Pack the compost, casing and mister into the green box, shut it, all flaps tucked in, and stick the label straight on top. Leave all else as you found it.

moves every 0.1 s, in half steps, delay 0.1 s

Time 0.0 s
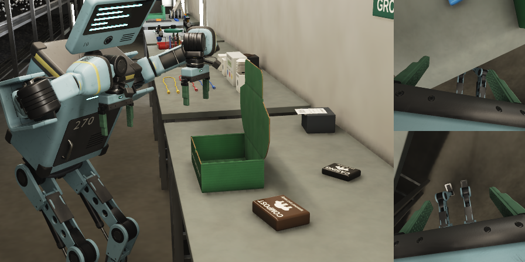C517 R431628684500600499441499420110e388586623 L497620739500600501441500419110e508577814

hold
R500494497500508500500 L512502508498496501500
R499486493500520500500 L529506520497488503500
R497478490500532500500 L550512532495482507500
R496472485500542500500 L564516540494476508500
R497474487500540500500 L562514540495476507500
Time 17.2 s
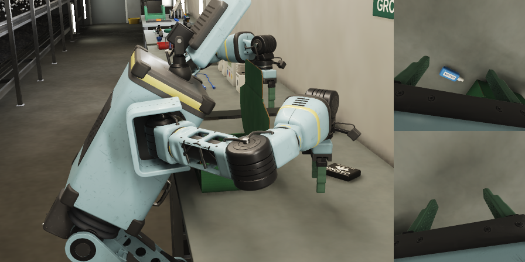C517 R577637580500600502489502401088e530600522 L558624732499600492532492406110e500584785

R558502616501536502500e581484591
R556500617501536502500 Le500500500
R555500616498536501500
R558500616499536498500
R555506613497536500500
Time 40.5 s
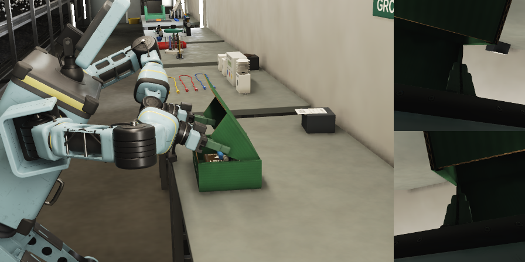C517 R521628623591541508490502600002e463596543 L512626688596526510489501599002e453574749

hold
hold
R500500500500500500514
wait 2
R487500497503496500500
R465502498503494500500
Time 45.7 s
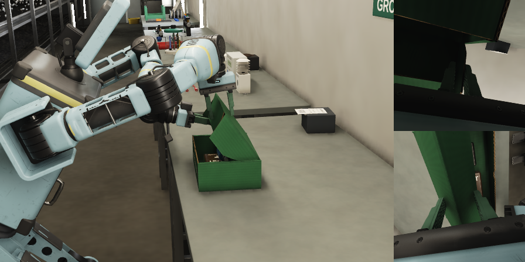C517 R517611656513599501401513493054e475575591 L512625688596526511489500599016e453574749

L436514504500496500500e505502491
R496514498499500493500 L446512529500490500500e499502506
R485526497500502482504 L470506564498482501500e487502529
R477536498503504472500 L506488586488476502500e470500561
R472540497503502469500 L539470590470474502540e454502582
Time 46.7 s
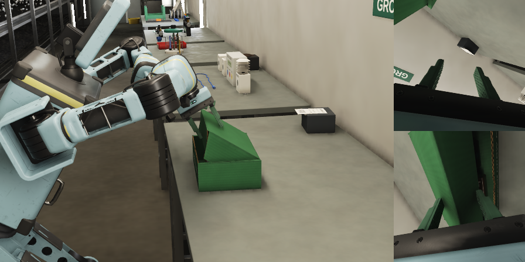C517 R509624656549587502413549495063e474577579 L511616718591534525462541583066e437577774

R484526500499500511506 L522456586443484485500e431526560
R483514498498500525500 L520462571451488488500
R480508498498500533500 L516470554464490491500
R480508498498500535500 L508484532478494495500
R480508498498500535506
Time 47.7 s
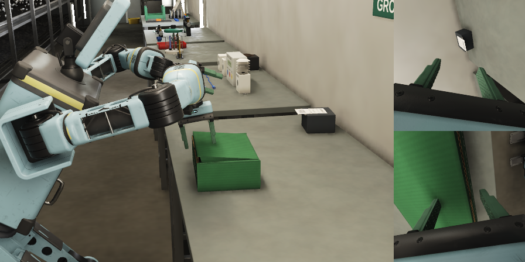C517 R500634655514599501401514494076e477583580 L517605740591536520459580544069e419585790

R497520500
R500512500
hold
R500508500500500503500
hold
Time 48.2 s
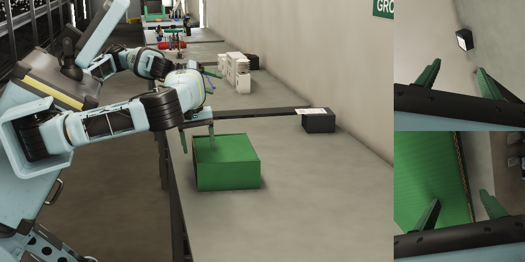C517 R500638655512599501401512494076e477585580 L517605740591536520459580545069e419584790

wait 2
R500484500 L512486524483494498500
R503460497500500503460 L524472550466488497500
R516442494503500503460 L533458574451482494500e475504513
R528440487503500503460 L539448585440478493500e481498508
R539452478504500505460 L541442590437478493500e487500506
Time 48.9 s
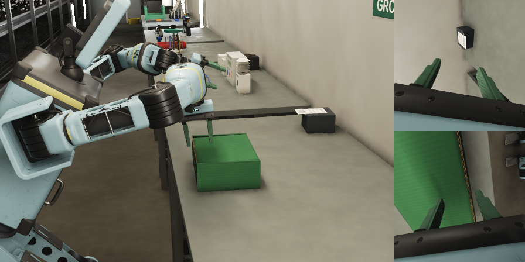C517 R501630655510599501401510494053e476582580 L522599749590538519458588522069e416585792

R540466477505500503461 L540448586441478495500e494498502
R526482484503500503500 L532460570452480496500
L522468549465486495500
R500500500500500500500 L510486525482494497500
L502496509496498498500
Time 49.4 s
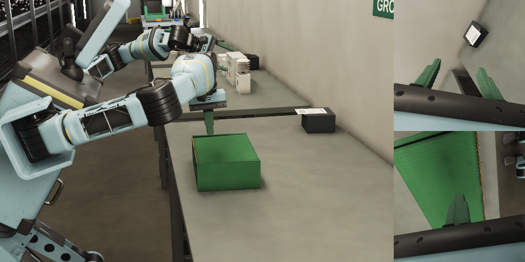C517 R508622650507600504400507494000e476580578 L531587770589543516463588469069e415585792

hold
hold
B501501500
B508505500
B521512500
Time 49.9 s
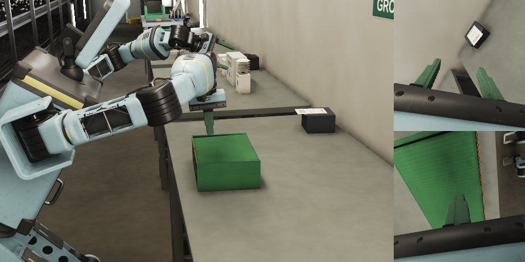C517 R508622650507600504400507494000e476580578 L532586771589542516464588467069e415585792

B534519499
B543524499
B545526499
B540523499
B529517499
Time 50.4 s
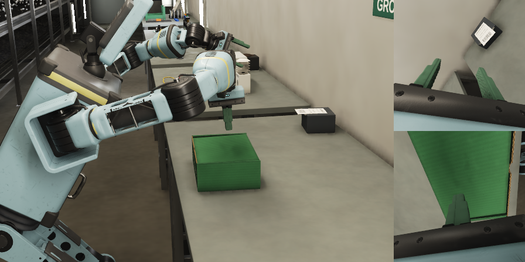C517 R525623663507600504400507494000e492580591 L549587783589543516464587467069e432585805

B515509500
hold
hold
hold
hold
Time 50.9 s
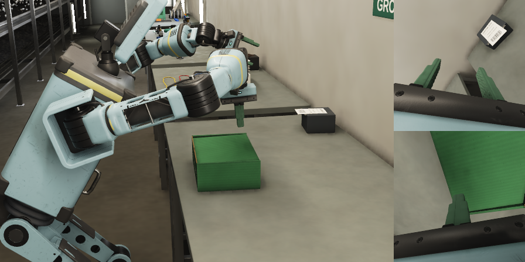C517 R532622668507600504400507494000e500580596 L556586788589542516464588468069e440585810

R503502503
hold
hold
hold
hold
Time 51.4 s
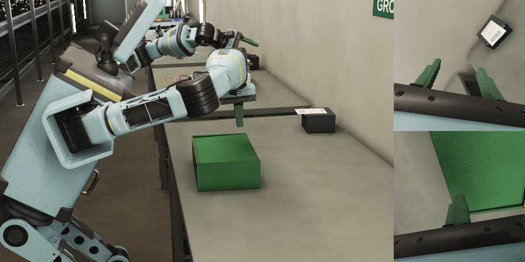C517 R532622668507600504400507494000e500580596 L556586788589542516464588468069e440585810

L506506498514508504500
L511512494528516508500
L516518492541522512500
L521522491551528515500
L521524491554532515500
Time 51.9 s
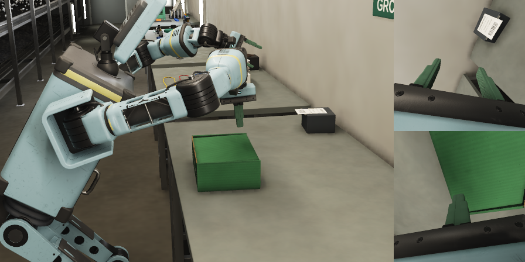C517 R532622668507600504400507494000e500580596 L559589787588545514455589494069e442585809

L521524488556532514500e512488490
L521524491556532514500
L521520488556534514500
L521524491554534512500
L521524488554536512500
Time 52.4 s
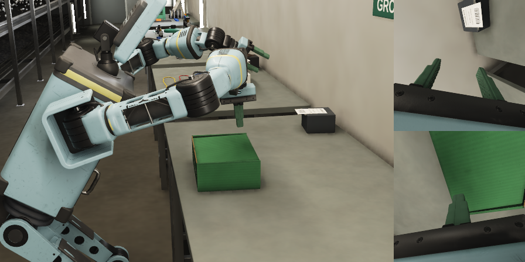C517 R532622668507600504400507494000e500580596 L565596784586550512452570553069e446582806

L521526491554536512500e517488486
L521524491554536512500
L519524489554536512500
L521526488553536511500
L522526489552538509500
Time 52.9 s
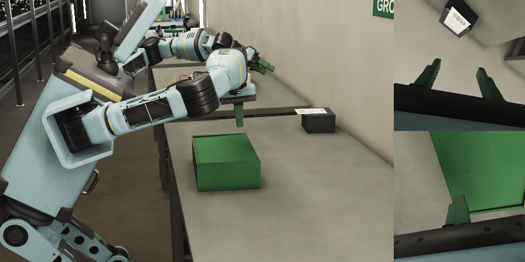C517 R532622668507600504400507494000e500580596 L570603781584554509473527592069e451580802

L521526491553540511500
L519526492553538511500
L519526489552538509500
L519528489550540507500e520496483
L521528491550542507500
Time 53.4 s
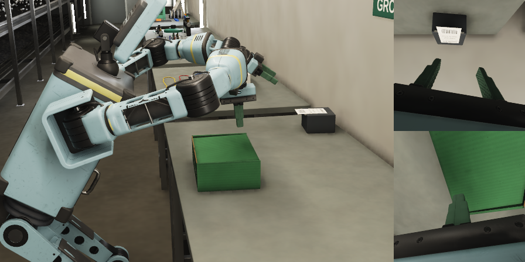C517 R532622668507600504400507494000e500580596 L576610778581558506509478597069e457581798

L521526491552540506500
L519530489553540508500
L521528491552542506500
L521528491549542506500
L521528491549542506500
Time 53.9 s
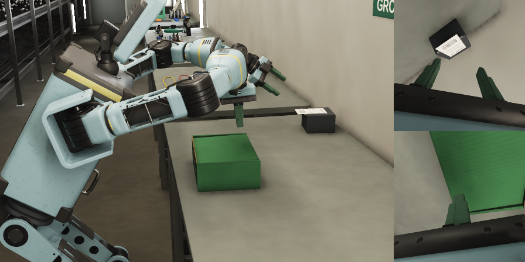C517 R532622668507600504400507494000e500580596 L582618776579561503545439565069e463582793

L519528489551542505500
L519528489549542506500
L518526490546540506500
L515522493537534503500
L510516497527524501500
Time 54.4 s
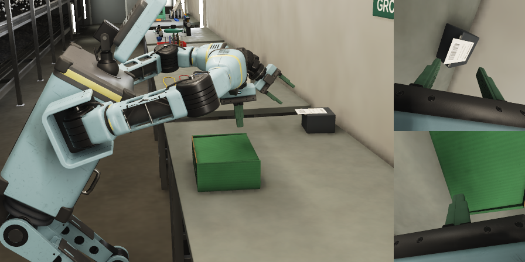C517 R532622668507600504400507494000e500580596 L587625773577564501564424512069e469586788

L504508499513512500500
L502500499504504499500
hold
hold
L522522498
L541544497
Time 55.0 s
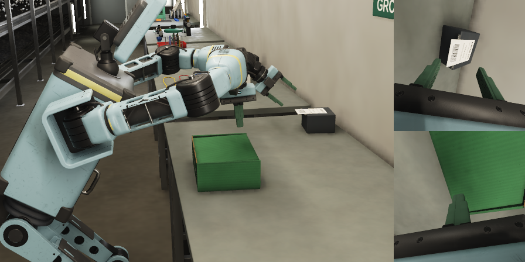C517 R532622668507600504400507494000e500580596 L588627773577564500564423500069e470587787

L550550497
L547540500500502500500
L536530499
L524522501
L513510500
